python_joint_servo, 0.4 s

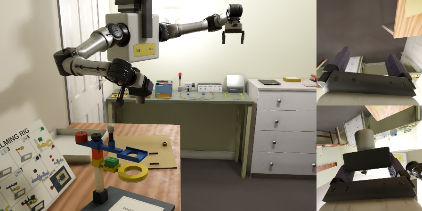R joints 33 72 -32 82 134 -98 86, 433 -458 444, -16 85 -49, -98 -18 1, 82. L joints 103 53 -87 101 -79 97 -26, 522 280 591, 4 -7 -100, -97 -25 -2, 94. Torso joints 736. Base. Camera 1164 -1328 691, -57 77 -28, 81 59 0
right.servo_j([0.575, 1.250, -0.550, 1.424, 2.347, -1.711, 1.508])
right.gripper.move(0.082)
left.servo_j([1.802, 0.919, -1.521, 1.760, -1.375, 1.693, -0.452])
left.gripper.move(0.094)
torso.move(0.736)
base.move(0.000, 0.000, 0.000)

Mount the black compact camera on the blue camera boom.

right.servo_j([0.574, 1.251, -0.550, 1.425, 2.348, -1.712, 1.508])
right.gripper.move(0.072)
left.servo_j([1.801, 0.919, -1.521, 1.761, -1.375, 1.694, -0.451])
base.move(0.059, -0.094, 0.002)
